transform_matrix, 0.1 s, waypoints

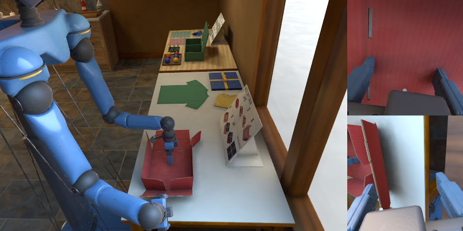R 475 -302 125, 9 62 -78, 10 -79 -61, 94. L 462 121 15, 0 0 -100, 1 -100 0, 93. Base. Camera 593 -882 974, -8 82 -56, 100 5 -6
right matrix: 0.991 0.096 0.088 0.475 0.021 -0.786 0.618 -0.302 0.129 -0.611 -0.781 0.125; gripper: 0.094
left matrix: 1.000 0.009 0.004 0.462 0.009 -1.000 0.001 0.121 0.004 -0.001 -1.000 0.015; gripper: 0.093
base: 0.000 0.000 0.000

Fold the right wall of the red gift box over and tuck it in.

right matrix: 0.992 0.091 0.082 0.476 0.021 -0.787 0.617 -0.306 0.121 -0.611 -0.782 0.117
left matrix: 1.000 0.008 0.001 0.461 0.008 -1.000 0.008 0.120 0.001 -0.008 -1.000 0.006; gripper: 0.094
